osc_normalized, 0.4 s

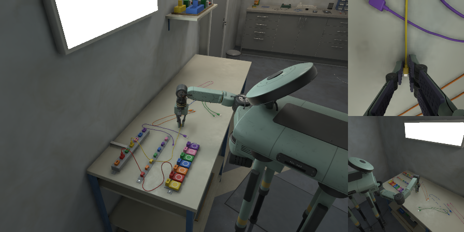R 707 -136 877, 0 0 -100, 87 49 0, 11. Base. Camera -64 833 1810, 53 -62 -57, -76 -65 -1

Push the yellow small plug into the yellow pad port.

[-0.001, 0.000, 0.070, 0.000, 0.000, 0.000, 0.84, 0.000, 0.000, 0.000]
